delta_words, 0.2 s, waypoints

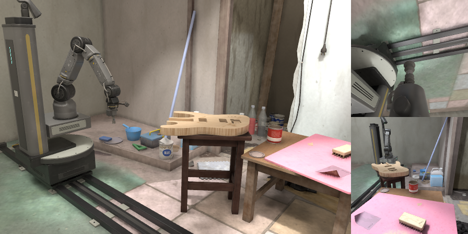R -369 519 1665, 0 100 0, 76 0 -65, 40. Base. Camera 962, 1 27 96, 100 -2 0

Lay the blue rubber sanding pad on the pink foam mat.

R left 4 down 4 away 44 ccw 1 B500500500
